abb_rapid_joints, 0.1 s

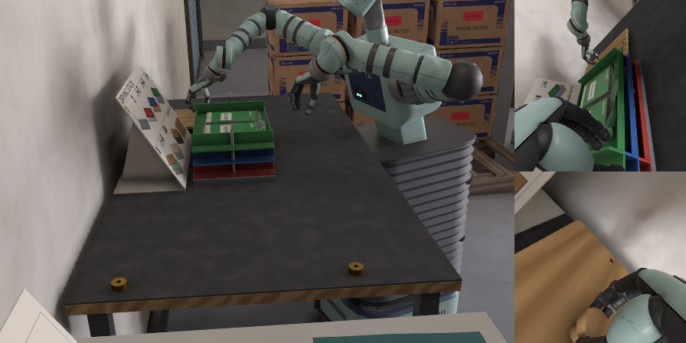R joints 125 91 -121 109 82 -62 96, 577 -389 881, 0 0 -100, 91 -42 0, 28, tips 13 19 104, 18 59 105, 4 60 105. L joints 90 95 -52 119 142 -68 -12, 471 201 1022, 17 -6 -98, -25 96 -10, 28, tips 13 -19 104, 18 -59 105, 3 -59 105. Torso joints 138. Base. Camera 1120 1454 1444, -35 -85 -39, -92 39 -3
T_ROB_R: MoveAbsJ [125.3,91.0,-121.3,109.1,82.4,-61.9,95.9], vmax, fine, tool0;
T_ROB_R: g_MoveTo 27.9;
T_ROB_R: Set_thumb [12.5,18.8,104.4];
T_ROB_R: Set_index [18.3,58.8,105.3];
T_ROB_R: Set_middle [3.7,59.7,105.1];
T_ROB_L: MoveAbsJ [90.5,95.3,-51.5,119.3,142.2,-68.1,-11.6], vmax, fine, tool0;
T_ROB_L: g_MoveTo 27.5;
T_ROB_L: Set_thumb [12.5,-19.1,104.5];
T_ROB_L: Set_index [17.5,-59.1,104.9];
T_ROB_L: Set_middle [3.3,-59.3,105.1];
Set_torso [138.1];
Set_base [0.0,0.0,0.0];

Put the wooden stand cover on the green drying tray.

T_ROB_R: MoveAbsJ [125.5,91.0,-121.3,109.1,82.6,-62.2,95.8], vmax, fine, tool0;
T_ROB_R: g_MoveTo 12.8;
T_ROB_R: Set_thumb [15.5,41.8,97.4];
T_ROB_R: Set_index [17.3,43.8,100.3];
T_ROB_R: Set_middle [4.1,51.5,102.0];
T_ROB_L: MoveAbsJ [90.4,95.4,-51.5,119.4,142.3,-68.0,-11.7], vmax, fine, tool0;
T_ROB_L: Set_thumb [12.6,-18.8,104.5];
T_ROB_L: Set_index [17.5,-59.2,104.9];
T_ROB_L: Set_middle [3.4,-58.8,105.0];
Set_base [-0.1,-0.1,0.0];
